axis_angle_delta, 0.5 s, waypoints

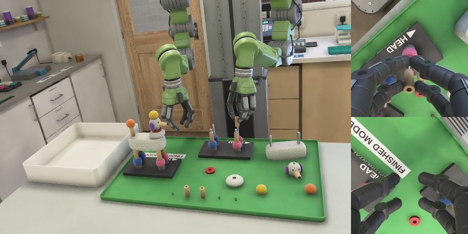R 415 -140 131, 0 0 -100, -71 71 0, 22, tips 19 -19 146, 18 19 147, -18 19 146, -18 -19 146. L 363 79 136, 13 -12 -98, 65 76 0, 0, tips 18 7 146, 18 -6 146, -18 -14 146, -18 14 146. Base. Camera 1462 265 647, -85 -34 -40, -31 94 -15

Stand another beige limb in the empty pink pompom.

right position: 0.0 0.0 0.0; rotation: -0.70 -0.39 0.60 0.2; gripper: 2.2; thumb: 0.0 0.0 0.0; index: 0.0 0.0 0.0; middle: 0.0 0.0 0.0; ring: 0.0 0.0 0.0
left position: -0.1 0.1 -3.8; rotation: 0.40 -0.43 0.81 0.4; thumb: 0.0 -0.3 -0.1; index: 0.0 0.3 -0.2; middle: 0.0 0.4 -0.1; ring: 0.0 -0.4 -0.1
base: 0.0 0.0 0.0
